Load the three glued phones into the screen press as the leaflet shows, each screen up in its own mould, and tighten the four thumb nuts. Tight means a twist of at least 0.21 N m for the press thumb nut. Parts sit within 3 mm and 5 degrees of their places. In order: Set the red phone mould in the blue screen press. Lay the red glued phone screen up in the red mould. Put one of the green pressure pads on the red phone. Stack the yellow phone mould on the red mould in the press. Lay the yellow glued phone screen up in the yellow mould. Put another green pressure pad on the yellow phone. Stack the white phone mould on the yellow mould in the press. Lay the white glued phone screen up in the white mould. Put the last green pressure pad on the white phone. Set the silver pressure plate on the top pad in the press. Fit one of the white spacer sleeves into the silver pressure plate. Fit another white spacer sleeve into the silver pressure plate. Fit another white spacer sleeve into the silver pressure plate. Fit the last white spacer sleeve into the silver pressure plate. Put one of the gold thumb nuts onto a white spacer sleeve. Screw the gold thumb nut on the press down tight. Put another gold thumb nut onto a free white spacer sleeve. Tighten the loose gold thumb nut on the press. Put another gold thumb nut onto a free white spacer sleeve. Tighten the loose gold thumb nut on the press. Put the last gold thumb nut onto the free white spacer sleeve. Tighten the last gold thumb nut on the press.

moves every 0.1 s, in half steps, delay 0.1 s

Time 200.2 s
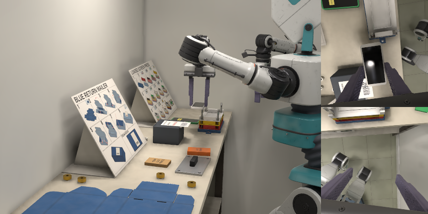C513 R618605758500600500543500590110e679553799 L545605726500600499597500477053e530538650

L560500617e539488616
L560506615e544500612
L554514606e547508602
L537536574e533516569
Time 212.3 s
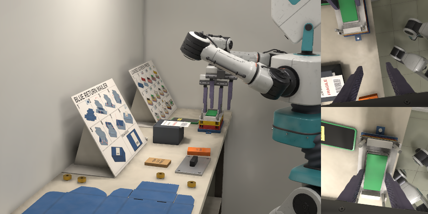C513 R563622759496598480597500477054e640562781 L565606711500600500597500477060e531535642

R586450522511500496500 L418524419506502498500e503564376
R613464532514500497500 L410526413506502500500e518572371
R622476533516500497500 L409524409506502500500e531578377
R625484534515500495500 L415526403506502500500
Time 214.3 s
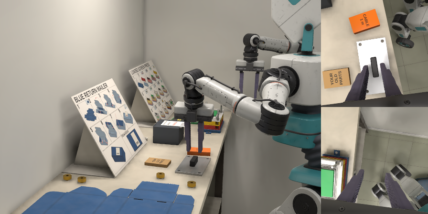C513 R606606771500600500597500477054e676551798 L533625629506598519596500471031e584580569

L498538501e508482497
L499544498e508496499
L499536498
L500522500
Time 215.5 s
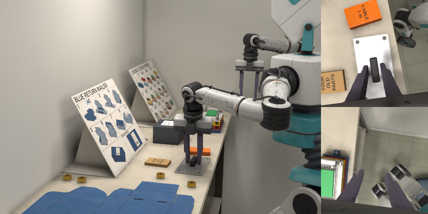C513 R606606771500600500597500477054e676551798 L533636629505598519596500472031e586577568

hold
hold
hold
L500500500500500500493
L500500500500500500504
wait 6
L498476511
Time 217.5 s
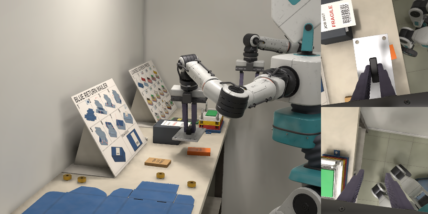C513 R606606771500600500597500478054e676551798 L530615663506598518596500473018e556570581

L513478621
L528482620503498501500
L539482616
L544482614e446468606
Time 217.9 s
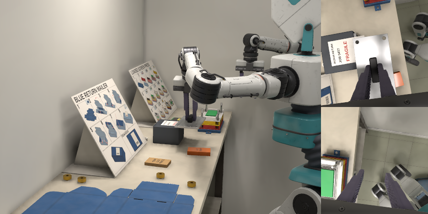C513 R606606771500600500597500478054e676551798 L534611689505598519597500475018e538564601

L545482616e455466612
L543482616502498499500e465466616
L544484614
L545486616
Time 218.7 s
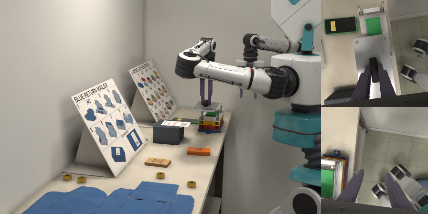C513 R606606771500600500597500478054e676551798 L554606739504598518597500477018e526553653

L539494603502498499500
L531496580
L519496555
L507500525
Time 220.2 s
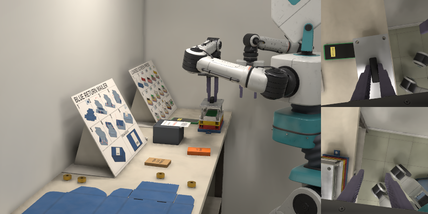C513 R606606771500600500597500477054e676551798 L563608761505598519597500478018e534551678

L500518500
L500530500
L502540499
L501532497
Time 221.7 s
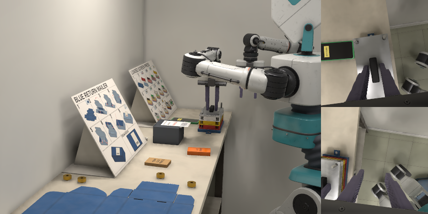C513 R606606771500600500597500478054e676551798 L563618761505598519597500478028e533555677

hold
hold
L499472498
L495446498500498500500
L466440493504488499500
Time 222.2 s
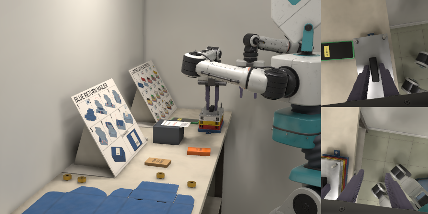C513 R606606771500600500597500478054e676551798 L563616760505598519597500478026e533555677

L434454487508476499504
R500500500 L404486481510466499500
L389514475513460500500e474512433
L381530474513456500500e477516428
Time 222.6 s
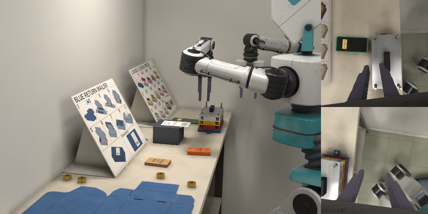C513 R606606771500600500597500478054e676551798 L550607758502597525600500493026e530552669

L381532474513456502500
L381532474514456504500
L379530475513458506500
L378530473513458506500
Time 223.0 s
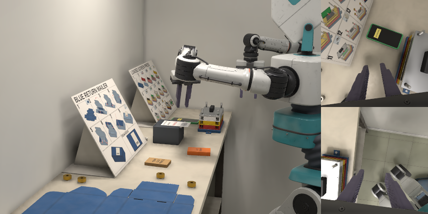C513 R607606771500600500597500478054e676551798 L524614753491594534597500526030e526557655

L378532473513458506500e496514463
L378530473511460507500
L378526479509462507500
L382528491506472506500
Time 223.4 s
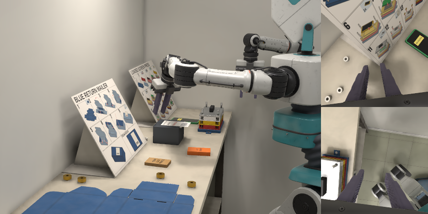C513 R606605771500600500597500477054e676551798 L501620747478590537586499551030e525561648

L393526504504482505500
L419518510
L446512510
L475506507501500502500
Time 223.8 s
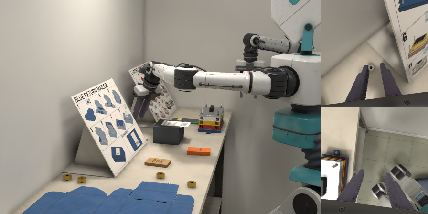C513 R606606771500600500597500477054e676551798 L476625746469588535575500567030e525565653

L493500505
hold
hold
L502512499
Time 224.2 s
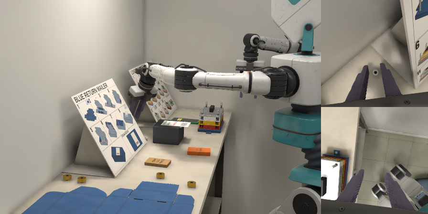C513 R607606771500600500597500478054e676551798 L471626747468588535574500567030e526565656

L501526497
L499540498
L500544500e501512502
L500536500
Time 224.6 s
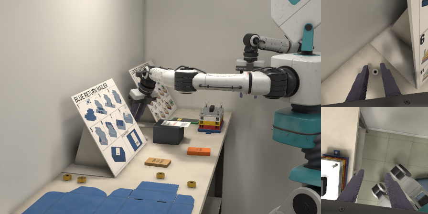C513 R607606771500600500597500478054e676551798 L471631747468588535574500567030e526568655

L500524500
L500514500
L500506500
hold
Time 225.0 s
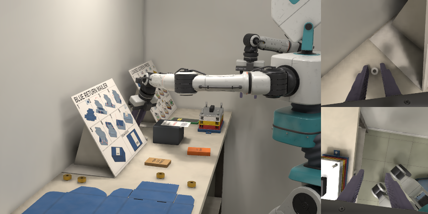C513 R606606771500600500597500478054e676551798 L471637747468588536574500567030e526569656

L500500500500500500483
hold
hold
hold
hold
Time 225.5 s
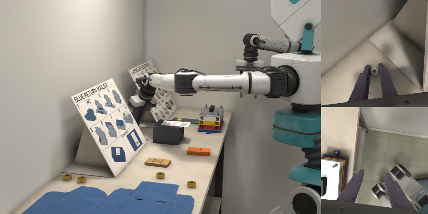C513 R607606771500600500597500477054e676551798 L471637747468588536574500567018e526570656

hold
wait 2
R524500521 L508476497
R547500543 L520450495
R555500548 L555444493
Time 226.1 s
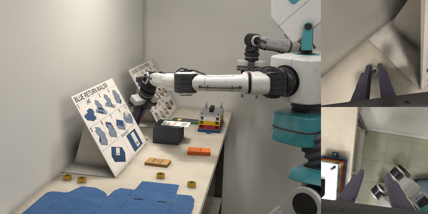C513 R610606774500600500597500477054e678551798 L472634746468588536574500567017e526569655

R546500539 L590456491
R525500523 L606466507e499474479
L611470531499498498500e502476512
R501500502 L608472549499496498500e505478538
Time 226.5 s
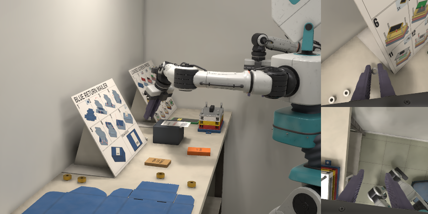C513 R618606781499600499597500478054e689553800 L491625747467587536574500567017e525563648

L607472556499496498500e509476554
L605470556500496500500
L605470556500496500500
L605472556
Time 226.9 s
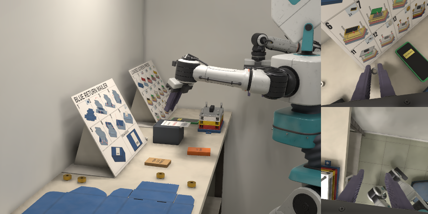C513 R618606781500600500597500478054e689553800 L515618759466588535572500570017e527558659

L605472556499498498500
L603470557500496500500e537472580
L603470557500496500500
L600472554500496500500
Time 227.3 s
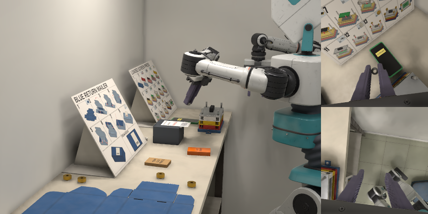C513 R618606781500600500597500478054e689554800 L537612771465588533570500571017e533554676

L592474550
L571480539502498499500
L550488527
L524500513
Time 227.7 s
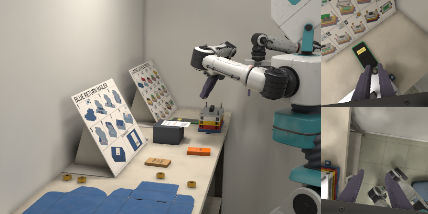C513 R618606781500600500597500478054e689554800 L555607780465588533568500573017e543551691

L506508504
L500510500
L500506500
Le503492501
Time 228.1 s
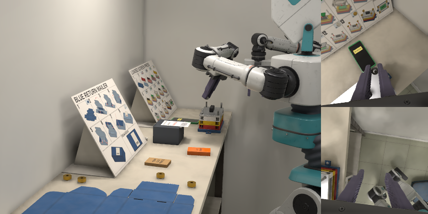C513 R618606781500600500597500478054e689554800 L557608782465588533568500573017e545551693

hold
L500500500
hold
hold
hold
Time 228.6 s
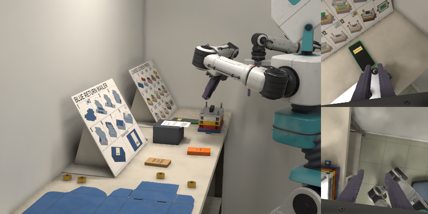C513 R618606781500600500597500478054e689554800 L557608782465588533568500573017e545550693

L500508500
L500518500
L500520500
L500520500
L500526500
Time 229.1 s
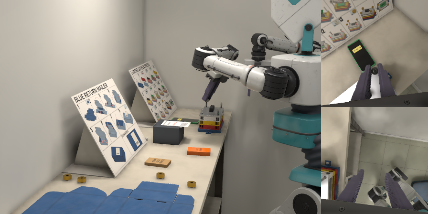C513 R618606781500600500597500478054e689554800 L557611782465588533568500573017e545552693

L500530500
L500524500
L500514500
L500508500
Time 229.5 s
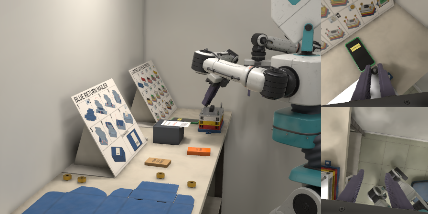C513 R618606781500600500597500478054e689554800 L557616782465588533568500573018e544555694

hold
hold
L500500500500498500510
L500500500500498500509
hold
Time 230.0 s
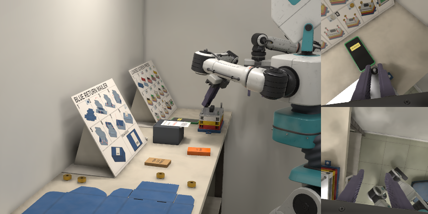C513 R618606781500600500597500478054e689554800 L557618782465588533568500573017e544555694

hold
hold
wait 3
L500470500
L497438499
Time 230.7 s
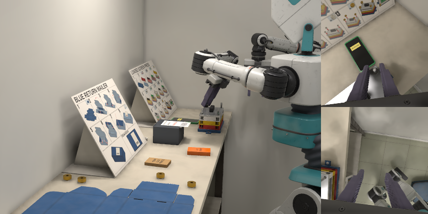C513 R618606781500600500597500478054e689554800 L557618782465588533568500574026e544555694

L488412491e503452490
L473408478497496499504
L441442453496490495500
L412490431494486494500
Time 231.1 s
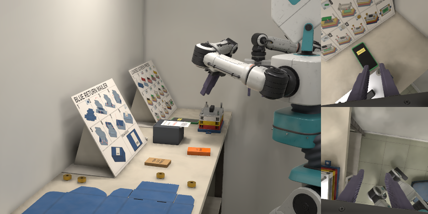C513 R618606781500600500597500478054e689553800 L554601779465588532567500574026e544547691

L397516420493484492500
L397520418493484492500e454514423
L397520420493484492500e463510424
L397520420495484493500e468514428
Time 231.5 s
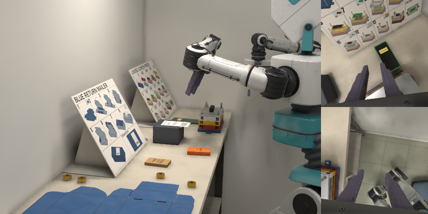C513 R618606781500600500597500478054e689553800 L534601763467591524558500581030e534549676

L399518419495482493500e473516431
L399518419495482491500e480514437
L400518421495484491500e484514444
L400520421495484493500e488516447
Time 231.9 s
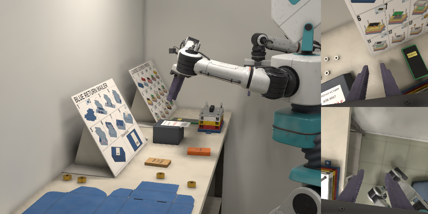C513 R618606781500600500597500478054e689553800 L512605746470594517548499588030e528552660

L402530422495484493500e490518455
L406546427495484493500e493522462
L418564436496486495500
L432576446496490495500
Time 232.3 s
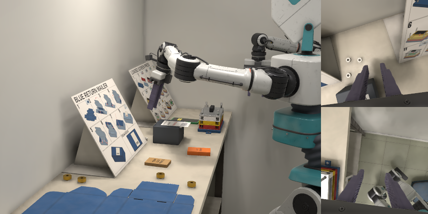C513 R618606781500600500597500478054e689553800 L490612729474596511537500593030e526556650

L453568464499494496500
L474550481500496500500
L491524493
L497506497
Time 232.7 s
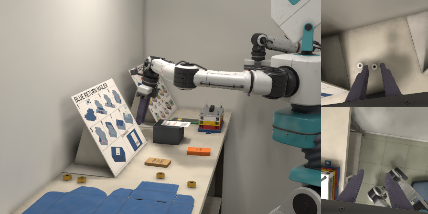C513 R618606781500600500597500478054e689553800 L480626721477597508532500595030e525562646

L500500500
hold
hold
hold
L501512502
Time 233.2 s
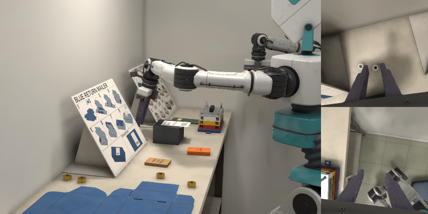C513 R618606781500600500597500478054e689553800 L479627721476597508532500595030e525563646

L503526501
L503540501499498498500
L500544500
L500536500500500500500
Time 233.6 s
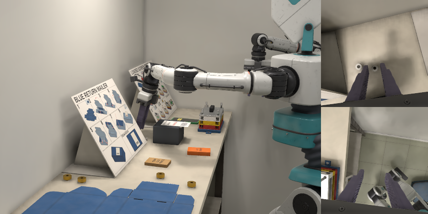C513 R618606781500600500597500478054e689553800 L480633721477597507531500595030e525565647

L498524501
L500514500
L500506500
hold
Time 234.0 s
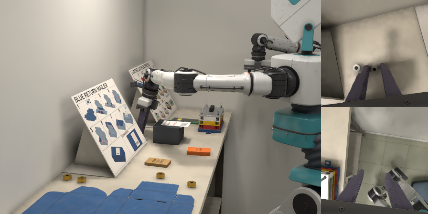C513 R618606781500600500597500478054e689553800 L480638721477597507531500595030e525567647

L500500500500500500483
hold
hold
hold
hold
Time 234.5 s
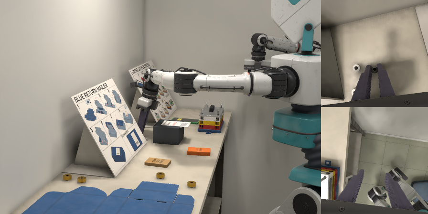C513 R618606781500600500597500478054e689553800 L479638721477597507531500595016e525567647

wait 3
R514500485e499500498 L508474506500502500500e499482498
R529500468e519496500 L522448514500506500500
R543498455 L548430528500514500500
R547500447 L572430542500520500500
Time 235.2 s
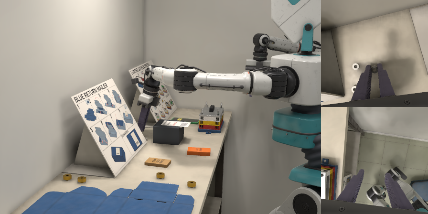C513 R619606779500600500597500478054e691553800 L481635722477597508532500595016e525564647

R540500456 L586432550500524500500
R527500469 L592438556499526498500
R514500485 L600458560499528498500e506478534
L605478563500530500500e507480544
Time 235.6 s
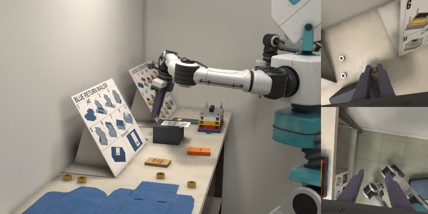C513 R629605768499600500597501477054e696553800 L499618733478597512549500587016e525559650

L607488564500532500500e509486550
L607488564499532498500e512490551
L607486564499532498500e515492560
L607486564502530499500e519492565
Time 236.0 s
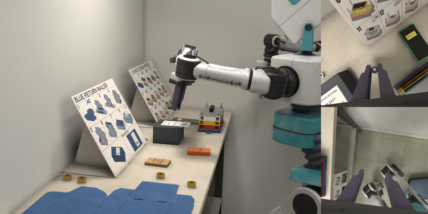C513 R629606768500600500597500477054e696553800 L520615745481597516565501576016e527555661

L610486565502530499500e524490568
L609486563500532500500e530486568
L607486564500532500500
L607486564502530499500
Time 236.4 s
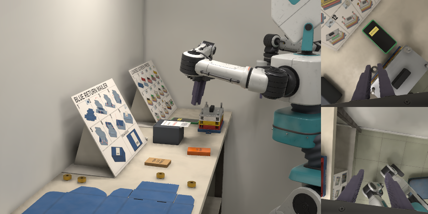C513 R629606768500600500597500477054e696553800 L546611760486597520583501556016e533553675

L604486561501530497500
L598488556501528497500
L575492544500522500500e541488549
L551494529500514500500e528492530
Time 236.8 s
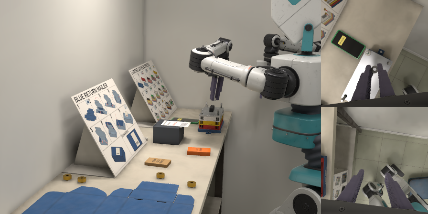C513 R629606768500600500597500478054e696553800 L569608773491597523593500536016e542552691

L524502515502508499500e512500515
L506510506
L500510500
L499506498
